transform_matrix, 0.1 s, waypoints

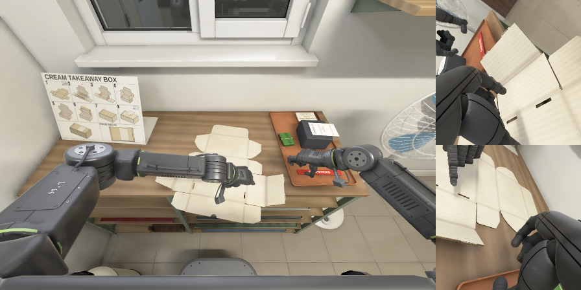R 440 -294 863, 4 5 -100, 65 75 6, 27, tips 13 12 90, 13 66 92, 5 36 63, -8 34 56, -18 33 50. L 401 -87 822, 21 1 -98, -10 99 -1, 60, tips 13 11 103, 13 -87 104, 5 -36 62, -9 -34 55, -18 -33 50. Base. Head 0 52. Camera 129 -2 1404, 62 0 -78, 0 -100 0
right matrix: -0.756 0.654 0.037 0.440 0.655 0.754 0.047 -0.294 0.003 0.060 -0.998 0.863; gripper: 0.027; thumb: 0.013 0.012 0.090; index: 0.013 0.066 0.092; middle: 0.005 0.036 0.063; ring: -0.008 0.034 0.056; little: -0.018 0.033 0.050
left matrix: -0.971 -0.104 0.213 0.401 -0.103 0.995 0.013 -0.087 -0.213 -0.010 -0.977 0.822; gripper: 0.060; thumb: 0.013 0.011 0.103; index: 0.013 -0.087 0.104; middle: 0.005 -0.036 0.062; ring: -0.009 -0.034 0.055; little: -0.018 -0.033 0.050
base: 0.000 0.000 0.000
head: -0.001 0.899

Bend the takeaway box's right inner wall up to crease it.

right matrix: -0.774 0.633 0.028 0.538 0.633 0.773 0.028 -0.289 -0.004 0.040 -0.999 0.815; gripper: 0.026; thumb: 0.013 0.012 0.091; middle: 0.005 0.037 0.063; ring: -0.009 0.034 0.056; little: -0.017 0.033 0.050
left matrix: -0.854 -0.367 0.368 0.387 -0.367 0.927 0.074 -0.043 -0.368 -0.072 -0.927 0.827; thumb: 0.013 0.010 0.103; index: 0.013 -0.089 0.104; middle: 0.006 -0.036 0.062; little: -0.017 -0.033 0.050
base: 0.000 0.000 0.001
head: -0.012 0.888
